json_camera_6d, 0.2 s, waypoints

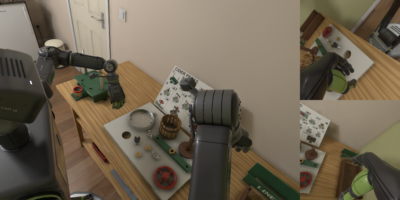R 174 127 478, -12 73 67, 90 -21 39, 96, tips 15 -12 123, 21 106 124, 4 106 125, -13 107 122, -28 104 102. L -207 26 1008, -21 59 78, -44 -77 46, 18, tips 15 -31 124, 21 -63 126, 4 -63 125, -13 -64 122, -28 -66 109. Base. Camera 856, 12 -73 -67
{"right": {"position": [0.174, 0.127, 0.478], "rotation": [-0.425, -0.646, 0.634, 0.897, -0.208, 0.389], "gripper": 0.096, "thumb": [0.015, -0.012, 0.123], "index": [0.021, 0.106, 0.124], "middle": [0.004, 0.106, 0.125], "ring": [-0.013, 0.107, 0.122], "little": [-0.028, 0.104, 0.102]}, "left": {"position": [-0.207, 0.026, 1.008], "rotation": [-0.875, 0.247, -0.416, -0.437, -0.771, 0.463], "gripper": 0.018, "thumb": [0.015, -0.031, 0.124], "index": [0.021, -0.063, 0.126], "middle": [0.004, -0.063, 0.125], "ring": [-0.013, -0.064, 0.122], "little": [-0.028, -0.066, 0.109]}, "base": [0.000, 0.000, 0.000]}

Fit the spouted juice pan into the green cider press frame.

{"right": {"position": [0.174, 0.127, 0.478], "rotation": [-0.424, -0.648, 0.633, 0.898, -0.209, 0.389], "gripper": 0.096, "thumb": [0.015, -0.012, 0.123], "index": [0.021, 0.106, 0.124], "middle": [0.004, 0.106, 0.125], "ring": [-0.013, 0.107, 0.122], "little": [-0.028, 0.104, 0.102]}, "left": {"position": [-0.188, 0.042, 1.008], "rotation": [-0.956, 0.103, -0.274, -0.238, -0.819, 0.523], "gripper": 0.018, "thumb": [0.015, -0.030, 0.124], "index": [0.021, -0.063, 0.126], "middle": [0.004, -0.063, 0.125], "ring": [-0.013, -0.064, 0.122], "little": [-0.027, -0.066, 0.109]}, "base": [0.000, 0.000, 0.000]}
